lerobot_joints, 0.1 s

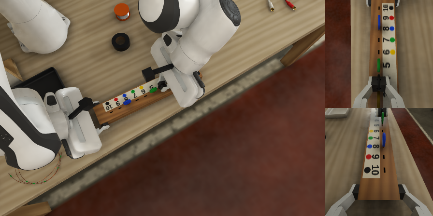R joints 1 28 -23 145 81 67 8, 425 -381 25, 19 80 -57, 97 -23 0, 60. L joints 26 46 27 105 42 17 81, 481 -182 57, -13 -57 -81, -98 22 0, 4. Camera 691 -333 687, -24 16 -96, 63 77 -3
{"right_j1.pos": 1.3, "right_j2.pos": 28.2, "right_j3.pos": -22.6, "right_j4.pos": 145.3, "right_j5.pos": 81.0, "right_j6.pos": 66.6, "right_j7.pos": 8.0, "right_grip.pos": 75, "left_j1.pos": 26.3, "left_j2.pos": 46.1, "left_j3.pos": 26.7, "left_j4.pos": 105.1, "left_j5.pos": 42.1, "left_j6.pos": 17.4, "left_j7.pos": 80.8, "left_grip.pos": 5}

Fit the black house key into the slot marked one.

{"right_j1.pos": 1.3, "right_j2.pos": 28.1, "right_j3.pos": -22.6, "right_j4.pos": 145.3, "right_j5.pos": 81.1, "right_j6.pos": 66.5, "right_j7.pos": 8.0, "right_grip.pos": 62, "left_j1.pos": 26.4, "left_j2.pos": 45.4, "left_j3.pos": 26.6, "left_j4.pos": 105.4, "left_j5.pos": 42.0, "left_j6.pos": 17.8, "left_j7.pos": 81.2, "left_grip.pos": 0}
